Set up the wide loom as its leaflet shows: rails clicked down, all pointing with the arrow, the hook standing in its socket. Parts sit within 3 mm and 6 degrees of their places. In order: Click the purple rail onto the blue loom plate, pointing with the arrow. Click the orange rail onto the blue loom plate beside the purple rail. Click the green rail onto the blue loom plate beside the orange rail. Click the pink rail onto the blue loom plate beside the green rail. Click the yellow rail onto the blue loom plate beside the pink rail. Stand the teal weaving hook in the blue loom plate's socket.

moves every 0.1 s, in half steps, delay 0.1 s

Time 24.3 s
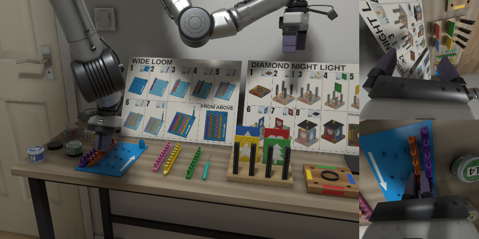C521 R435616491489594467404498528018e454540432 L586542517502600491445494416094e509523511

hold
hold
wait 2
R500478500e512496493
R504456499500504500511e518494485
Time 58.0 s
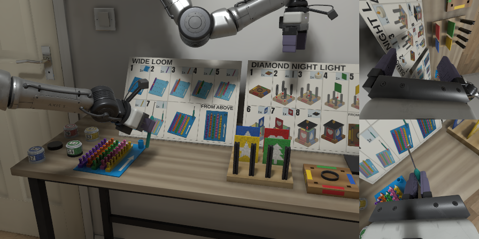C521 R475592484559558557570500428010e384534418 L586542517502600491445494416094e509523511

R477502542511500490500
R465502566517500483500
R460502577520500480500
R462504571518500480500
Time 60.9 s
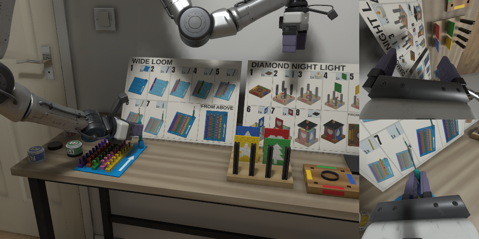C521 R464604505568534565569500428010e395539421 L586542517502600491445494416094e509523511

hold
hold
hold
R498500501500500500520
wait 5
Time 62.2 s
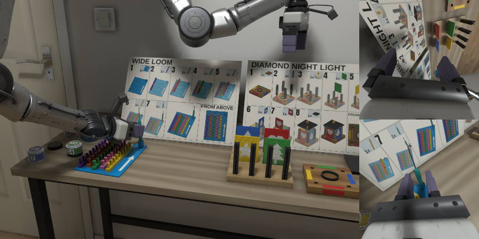C521 R462603504568534565569500428030e392537419 L587542517502600491445494416094e509523512

R460454461490500512500
R465444468483500517500
R475440477478500521500
R480440482477500523500
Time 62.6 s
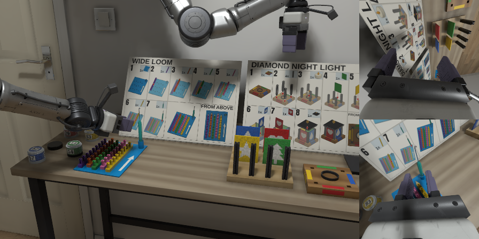C521 R454593496563547562570500428030e372527422 L586542517502600491445494416094e509523512

R482444481479500523500e419442581
R485454482481502518500e444454563
R489468487486502514500e466468547
R496482495e484484527
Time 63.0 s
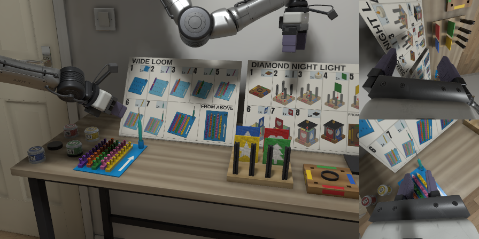C521 R450582493555565553569500428030e358517436 L586542517502600491445494416094e509523511

Re496494512
R500500500500500500500
hold
hold
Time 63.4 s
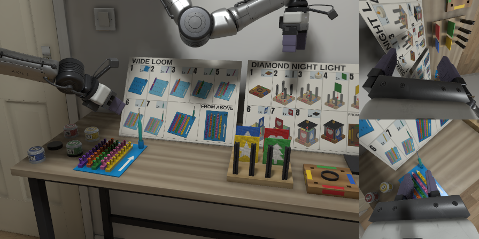C521 R450580492554567552569500428030e358516437 L586542517502600491445494416094e509523512

hold
hold
hold
hold
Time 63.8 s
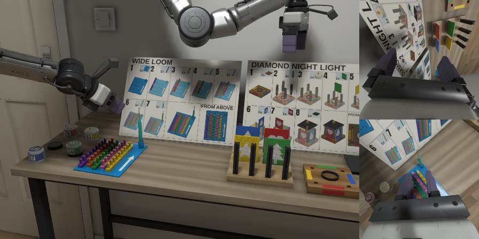C521 R450580492554567552569500428030e358516437 L586542517502600491445494416094e509523512

hold
hold
hold
hold
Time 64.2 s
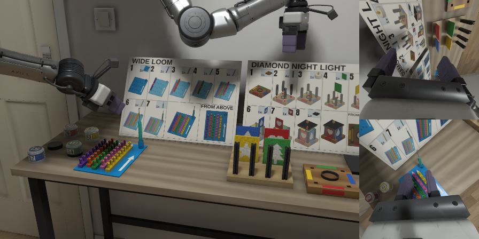C521 R450580492554566552569500428030e358516437 L586542517502600491445494416094e509523511

done
